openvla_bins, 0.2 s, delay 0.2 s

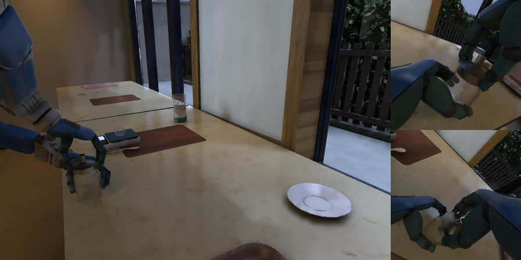R -297 92 682, 4 94 33, 92 -16 35, 50, tips 12 10 124, 22 74 125, 4 75 126. L -296 154 701, 39 65 -66, -91 16 -38, 59, tips 16 -7 125, 21 -81 125, 4 -82 125. Base. Camera 411, -3 -94 -33

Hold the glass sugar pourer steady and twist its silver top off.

128 128 128 126 55 104 93 129 127 128 128 128 128 128 128 128 128 128 128 128 128 128 117 128 128 128 128 128 128 128 128 128 128 128 128
